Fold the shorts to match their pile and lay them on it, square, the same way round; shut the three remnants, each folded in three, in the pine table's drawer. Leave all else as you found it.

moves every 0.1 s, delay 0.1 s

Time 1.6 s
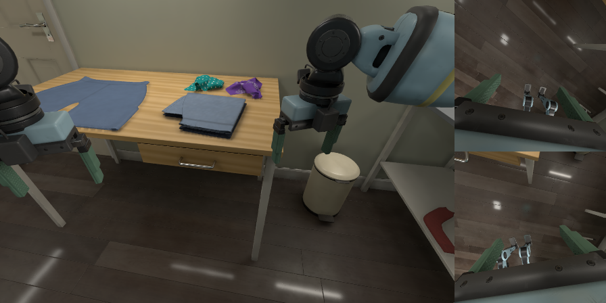C538 R540571337500600500596500527110e606528299 L427570315500600501597499526110e384528251 E485538

hold
E509498
E533493
E566486
E599479
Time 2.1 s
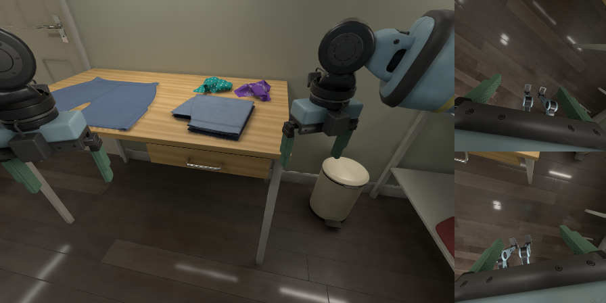C537 R547572334500600500598500520110e611528292 L433570320500600501598499519110e386528259 E489537

E625473
E638471
E635471
E617475
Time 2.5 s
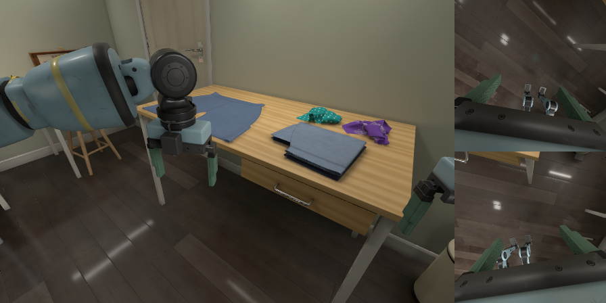C531 R593574296500600500595500469110e628531228 L487573340501600500595500468110e416530311 E519530

E586482
hold
hold
hold
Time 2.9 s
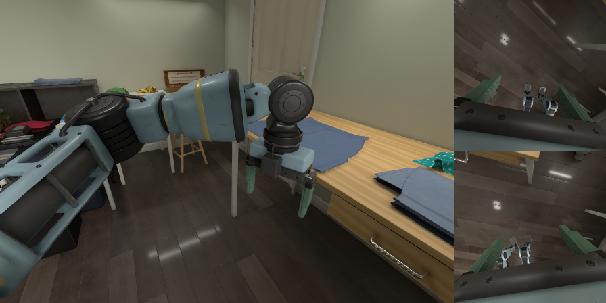C526 R611576259500600500578500437110e619532183 L527574337501600500578500437110e450532335 E539526

hold
hold
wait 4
R500501500e500498500 L500501500e500499500
Re500496499 Le499496499
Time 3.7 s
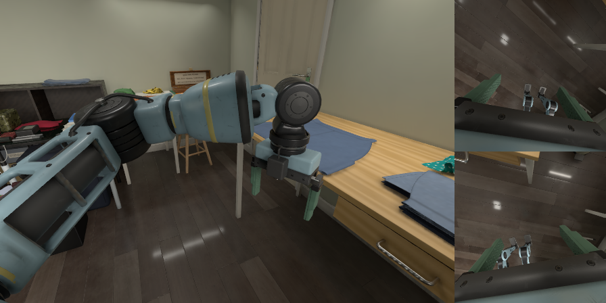C526 R611576257500600500577500436110e619532181 L529575337501600500577500436110e452532336 E540526

Re500495499 Le499496499
hold
Re499493499 Le500494500
Re499491499 Le499491499
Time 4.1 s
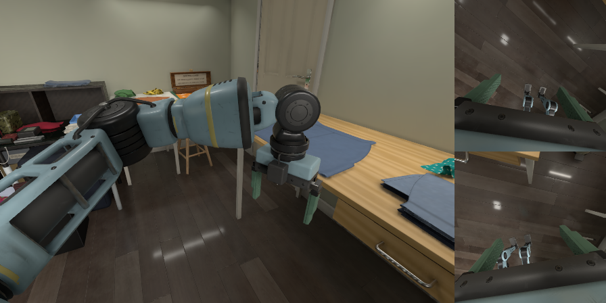C526 R612579258500600500577500436110e619534182 L529578338501600500577499436110e452534336 E540526

Re499489499 L500500500e499489499
Re499491499 Le500492500
R500501501e499489499 Le499490499
Re499489500 Le499490499
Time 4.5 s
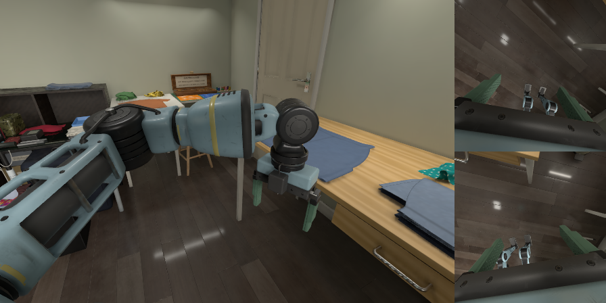C526 R613587260500600500577500436110e620536183 L530586339501600500577500436110e453537337 E540526

Re499488499 Le499488499
Re499487499 Le500488498
Re499487500 Le500488498
R500501500e499486500 L500501500e500488498
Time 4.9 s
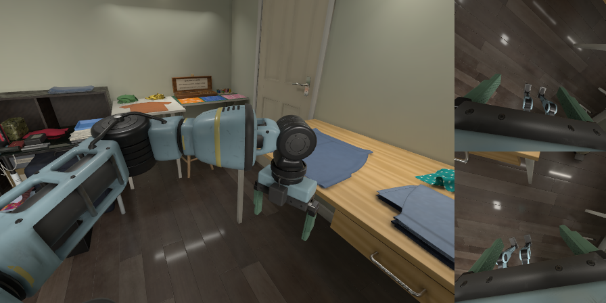C526 R614596262500600500577500436110e621540185 L532595341501600500577500436110e454541339 E540526

Re498486500 Le500487498
Re498485501 Le500486497
Re498485501 Le501487497
Re497485501 Le501486497
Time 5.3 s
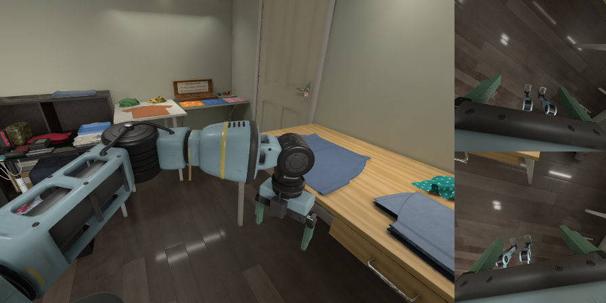C526 R616606264500600500577500436110e622543187 L534605343501600500577499436110e456545340 E540526

Re497485502 L499501500e501486496
Re497485502 Le502486496
R500501499e496486502 Le502487496
Re496486502 Le503488495
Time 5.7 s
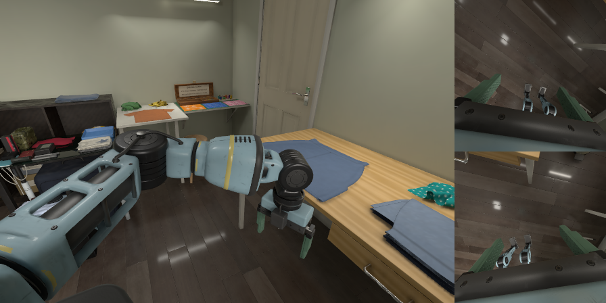C526 R618615266500600500577500436110e623548190 L536614346501600500577499436110e459549341 E540526

Re495485503 Le503487494
R501500500e495486503 Le503488494
Re494488503 Le503488493
Re494489503 L500500500e503490493
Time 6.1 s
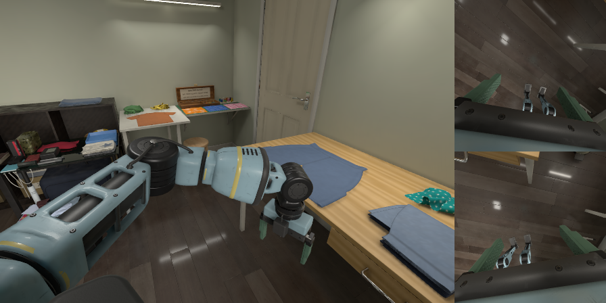C526 R621625270500600500577500436110e624552195 L539624349501600500577499436110e463554342 E540526

R500498500e494489503 Le503490493
Re495492503 L499500500e502493494
Re496493502 Le502493495
R500499500 L500498500
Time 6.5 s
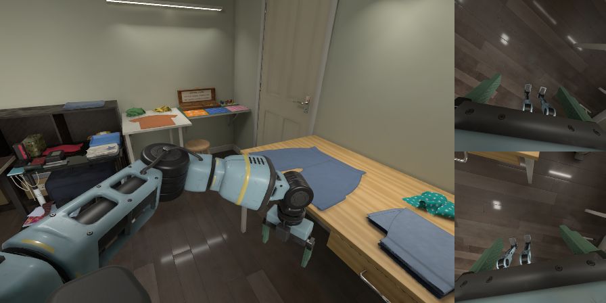C526 R625633274500600500577500436110e625555200 L542632353501600500577499436110e467558343 E540526

R500498500e497495501 Le501496497
hold
hold
hold
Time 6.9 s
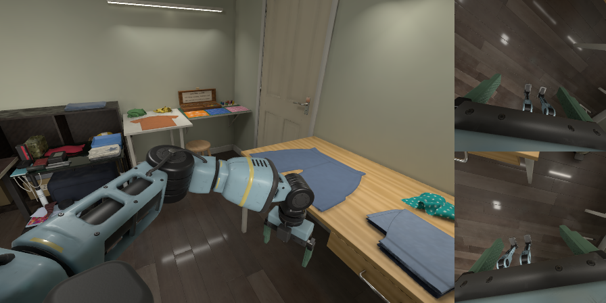C526 R626635275500600500577500436110e625556202 L544634355501600500577499436110e469559343 E540526

hold
R501497501
hold
E501499
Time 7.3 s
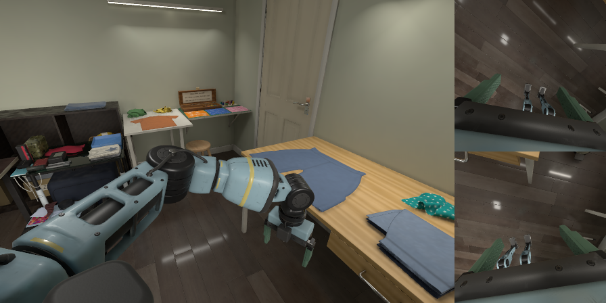C526 R626636275500600500577500436110e625556202 L543635355501600500577499436110e469559343 E540526

E515499
E543500
E574500
E595500
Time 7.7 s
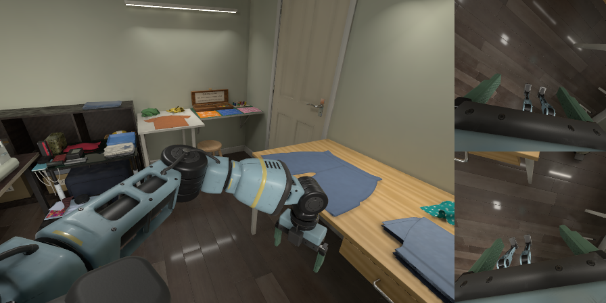C526 R631636257500600500568500426110e620556185 L561635347501600500567499426110e486559346 E548526

E595500
E573500
hold
hold
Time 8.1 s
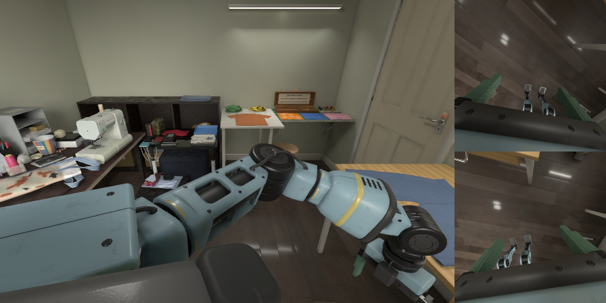C526 R634636214500600500541500409110e600556149 L596634322501600500540499408110e524559345 E567526

hold
hold
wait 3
E495500
E481501
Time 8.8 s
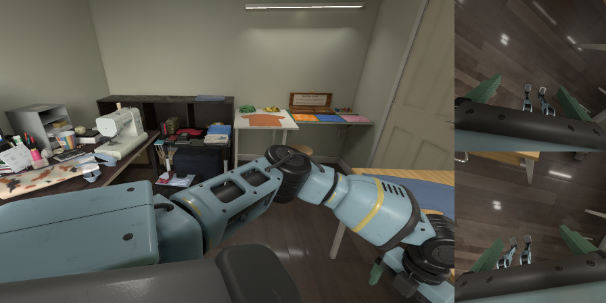C526 R633636209500600500537500407110e597556145 L599634318501600500536499407110e528559344 E569526

E458502
E432503
E405504
E381505
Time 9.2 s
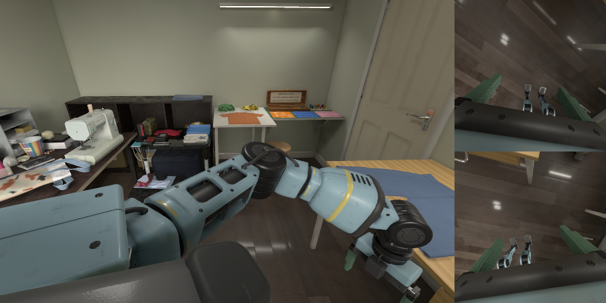C527 R635636228500600500550500413110e608556160 L585634331501600500549499413110e512559347 E561526

E360506
E343507
E330507
E323508
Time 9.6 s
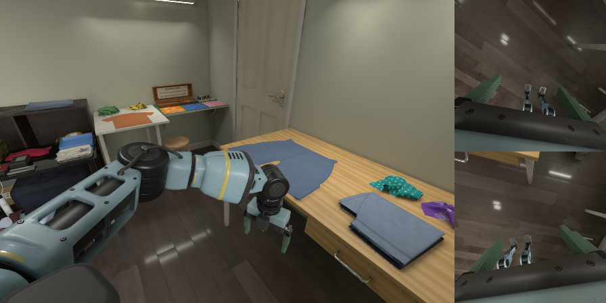C528 R614635299500600500588500453110e628555227 L518634361501600500588499452110e447558335 E529528

E321508
E324507
E333507
E346506
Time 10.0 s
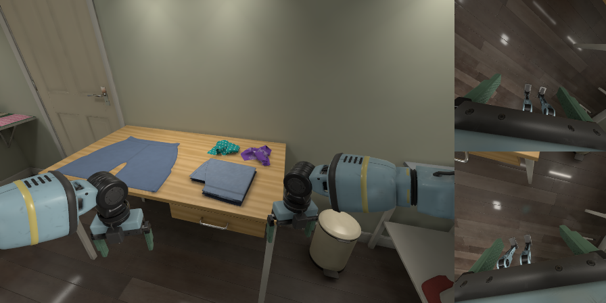C530 R522634361500600500594500535110e585555324 L412633329500600501594499535110e385558258 E480530

E364506
E385505
E410504
E438503
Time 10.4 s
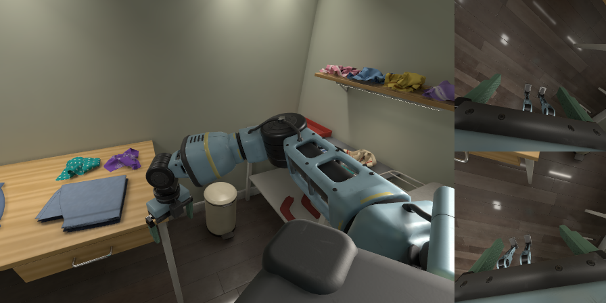C531 R452634354500600500563500578110e525554353 L373632270500600501564499577110e385557196 E449531

hold
hold
hold
hold
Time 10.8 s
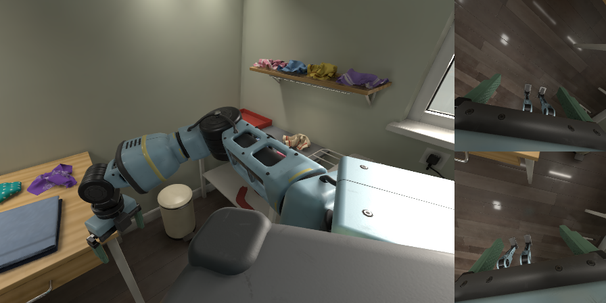C532 R426634341500600500545500589110e498554356 L367632243500600501546499589110e395557173 E437532

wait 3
E503500
E521501
E550502
E584504
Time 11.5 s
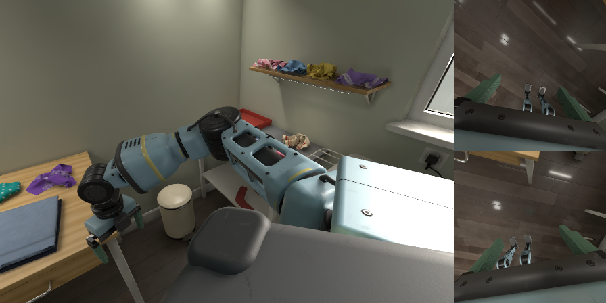C532 R428634342500600500547500588110e500554356 L367632245500600501547499588110e394557175 E438532

E615505
E636506
E645506
E640506
